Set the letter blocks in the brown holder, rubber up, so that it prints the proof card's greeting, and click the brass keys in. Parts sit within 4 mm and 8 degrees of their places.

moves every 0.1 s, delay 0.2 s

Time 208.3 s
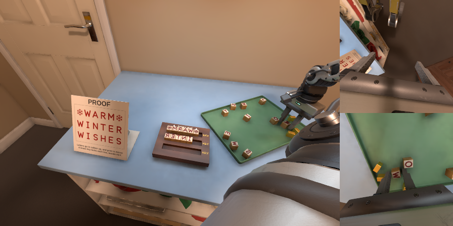C543 R618614356500600500459500591021e607513301 L427552248500600500421500438110e401483182 E463543

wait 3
R500496500
R500492500
R500484500
R500478500
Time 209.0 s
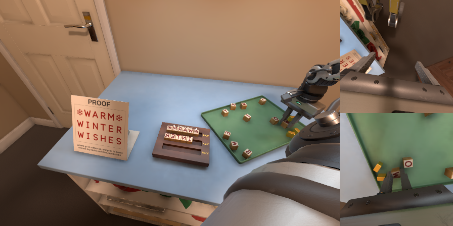C543 R618612356500600500459500591021e607512301 L427552248500600500421500438110e401483182 E463543

R496476499500501500500
R489479497500502500500
R475486494500505500500
R461493490500507500500
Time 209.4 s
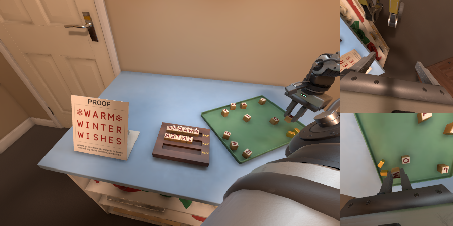C543 R616603356500600500460500592021e606506297 L427552248500600500421500438110e401483182 E463543

R448498487500509500500
R440500486500511501500
R437500485500512501500
R437500484500512501500e489490508
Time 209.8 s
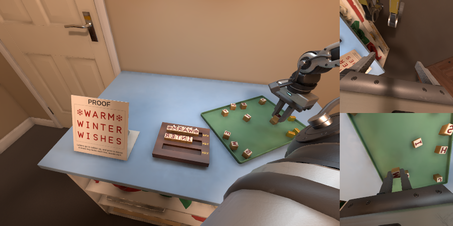C543 R595601350500600500472500596021e603498297 L427552248500600500421500438110e401483182 E463543

R437500484500512501500e490495511
R437500485500513501500
R437500485499513500500
R437501484499512500500
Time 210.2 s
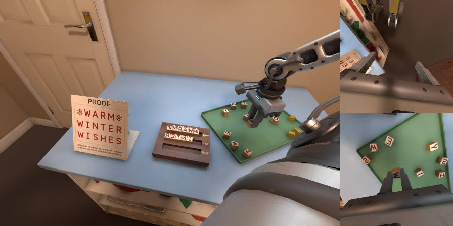C543 R567601343500600501490499599021e598495302 L427552248500600500421500438110e402483182 E463543

R438501484500512501500
R440501485500511501500e498537527
R451501489500509501500e500545524
R465501493500508501500e498537518
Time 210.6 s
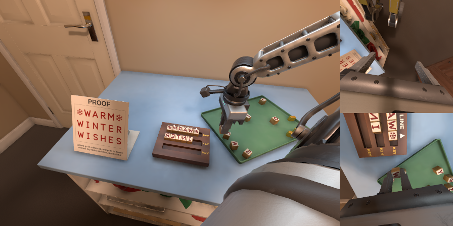C543 R541601336501600500506500600021e595505313 L427552248500600500421500438110e402483182 E463543

R472501494501507501500e487513517
R474502494501505500500e477492519
R479503495500503500500
R486504497499502501500
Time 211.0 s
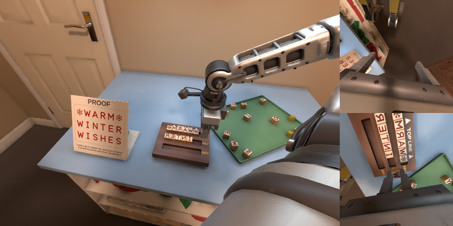C543 R527602333501600501517499599021e589512321 L427552248500600500421500438110e401483182 E463543

R494503499
R498502500
hold
R500500500
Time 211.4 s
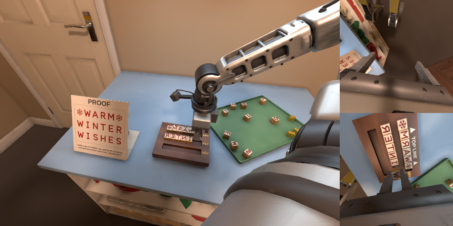C543 R524603332500600500518500598021e584510324 L427552248500600500421500438110e401483182 E463543

hold
hold
R501503500
R501507500
R501509500
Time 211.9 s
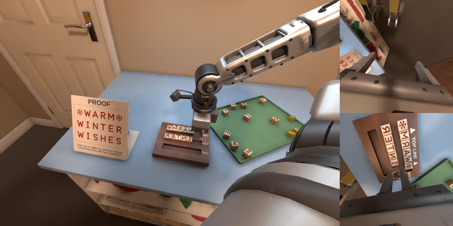C543 R524603332500600500518500598021e584510324 L427552248500600500421500438110e401483182 E463543

R500509500
R500508500
R500507500
R500506500
